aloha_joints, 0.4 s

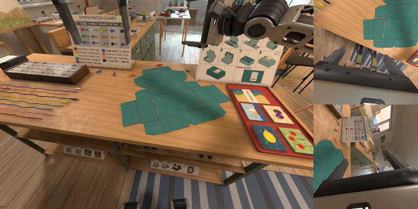R joints 103 57 -93 105 67 -17 -51, 591 -136 320, 77 62 -15, 19 0 98, 110. L joints 136 23 -112 80 -49 97 -129, 440 110 317, 0 0 -100, 0 -100 0, 110. Torso joints 345. Base. Head -3 45. Camera 121 -4 401, 71 -4 -71, -5 -100 0
[2.379, 0.403, -1.952, 1.393, -0.852, 1.694, -2.251, 1.00, 1.800, 1.001, -1.624, 1.828, 1.167, -0.297, -0.886, 1.00, 0.345, 0.000, 0.000, 0.000, -0.053, 0.784]

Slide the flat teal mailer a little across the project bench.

[2.384, 0.397, -1.949, 1.377, -0.848, 1.707, -2.257, 1.00, 1.697, 0.902, -1.555, 1.688, 1.394, -0.789, -0.394, 1.00, 0.340, 0.000, 0.000, 0.000, -0.052, 0.784]
